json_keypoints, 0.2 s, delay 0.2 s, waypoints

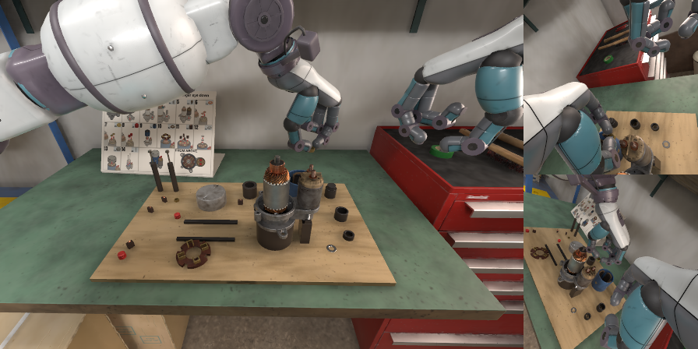R 571 -240 296, 0 0 -100, 84 53 0, 7, tips 24 39 134, 26 78 136, 9 54 93. L 681 -87 241, 0 1 -100, -61 79 1, 0, tips 24 -43 134, 27 -70 135, 9 -55 79. Base. Camera 257 1 436, 86 2 -52, 2 -100 0
{"right": {"points": [570.4, -240.4, 416.4, 559.3, -247.5, 296.4, 581.8, -233.2, 296.4], "thumb": [24.1, 39.0, 133.5], "index": [26.2, 77.6, 135.7], "middle": [8.8, 54.3, 92.5]}, "left": {"points": [680.7, -87.8, 360.8, 674.4, -78.7, 240.9, 686.7, -94.5, 240.7], "thumb": [24.4, -43.0, 133.7], "index": [27.1, -70.4, 135.5], "middle": [8.7, -55.0, 79.1]}, "base": [0.0, 0.0, 0.000]}

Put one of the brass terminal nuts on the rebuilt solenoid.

{"right": {"points": [570.1, -239.4, 416.8, 558.7, -246.6, 296.7, 581.7, -232.0, 296.8], "thumb": [24.2, 38.9, 133.5], "index": [26.0, 77.5, 135.6], "middle": [8.8, 54.4, 92.7]}, "left": {"points": [680.5, -90.8, 337.3, 675.1, -82.6, 217.3, 687.4, -98.5, 217.3], "thumb": [25.0, -47.6, 131.8], "index": [27.4, -67.8, 133.7], "middle": [8.7, -55.1, 79.0]}, "base": [-0.3, -0.4, 0.000]}
